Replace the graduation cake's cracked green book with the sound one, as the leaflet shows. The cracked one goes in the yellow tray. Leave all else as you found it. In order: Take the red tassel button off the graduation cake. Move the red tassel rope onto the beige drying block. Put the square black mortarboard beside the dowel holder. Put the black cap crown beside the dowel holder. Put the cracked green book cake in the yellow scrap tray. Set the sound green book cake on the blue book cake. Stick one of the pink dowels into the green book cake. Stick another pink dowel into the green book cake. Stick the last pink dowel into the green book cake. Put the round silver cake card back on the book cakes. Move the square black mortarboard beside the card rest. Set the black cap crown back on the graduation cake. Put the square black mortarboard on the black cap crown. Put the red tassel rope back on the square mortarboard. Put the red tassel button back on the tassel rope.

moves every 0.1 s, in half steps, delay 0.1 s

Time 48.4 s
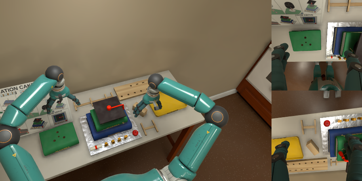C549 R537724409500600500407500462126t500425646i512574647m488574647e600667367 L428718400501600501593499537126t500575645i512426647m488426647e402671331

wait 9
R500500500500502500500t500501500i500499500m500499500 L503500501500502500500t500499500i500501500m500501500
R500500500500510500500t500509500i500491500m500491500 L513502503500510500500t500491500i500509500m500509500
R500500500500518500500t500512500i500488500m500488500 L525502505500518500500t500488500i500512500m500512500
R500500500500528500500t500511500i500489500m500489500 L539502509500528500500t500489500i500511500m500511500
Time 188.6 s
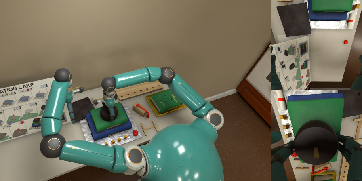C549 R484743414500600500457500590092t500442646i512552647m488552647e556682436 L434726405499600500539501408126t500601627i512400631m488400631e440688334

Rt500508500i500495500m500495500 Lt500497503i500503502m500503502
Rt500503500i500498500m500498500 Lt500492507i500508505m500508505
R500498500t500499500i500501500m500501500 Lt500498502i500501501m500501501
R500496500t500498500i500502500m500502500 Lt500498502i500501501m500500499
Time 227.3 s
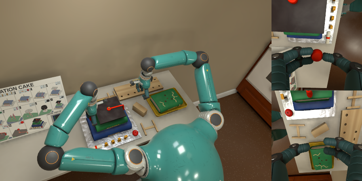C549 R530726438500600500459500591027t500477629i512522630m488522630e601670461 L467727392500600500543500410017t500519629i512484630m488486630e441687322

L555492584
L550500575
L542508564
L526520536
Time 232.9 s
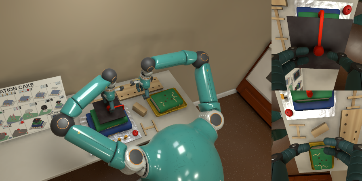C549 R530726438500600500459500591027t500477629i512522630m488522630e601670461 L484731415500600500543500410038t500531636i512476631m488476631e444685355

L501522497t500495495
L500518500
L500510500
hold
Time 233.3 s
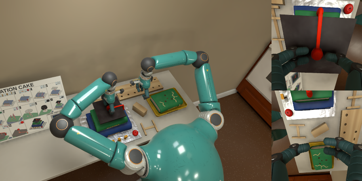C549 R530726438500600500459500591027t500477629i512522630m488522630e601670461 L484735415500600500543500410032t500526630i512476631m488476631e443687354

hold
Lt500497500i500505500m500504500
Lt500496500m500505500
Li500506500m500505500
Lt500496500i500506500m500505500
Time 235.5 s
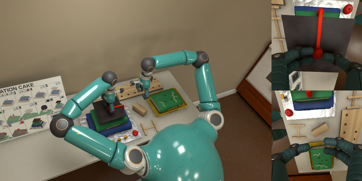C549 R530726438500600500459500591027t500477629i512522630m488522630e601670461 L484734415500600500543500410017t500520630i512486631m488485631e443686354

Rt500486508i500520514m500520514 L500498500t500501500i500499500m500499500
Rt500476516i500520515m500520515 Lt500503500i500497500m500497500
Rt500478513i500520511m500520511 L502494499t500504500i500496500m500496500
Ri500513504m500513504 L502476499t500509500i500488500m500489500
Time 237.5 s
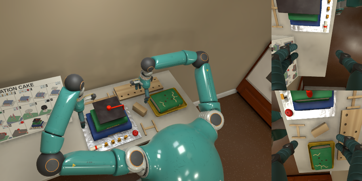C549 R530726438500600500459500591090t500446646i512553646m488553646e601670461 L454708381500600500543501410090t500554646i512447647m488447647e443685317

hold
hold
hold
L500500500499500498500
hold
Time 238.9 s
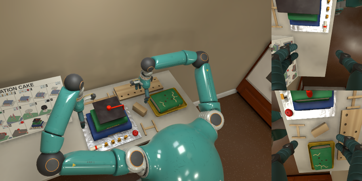C549 R530726438500600500459500591090t500446646i512553646m488553646e601670461 L454708381500600500543500410090t500554646i512447647m488447647e443685317

done
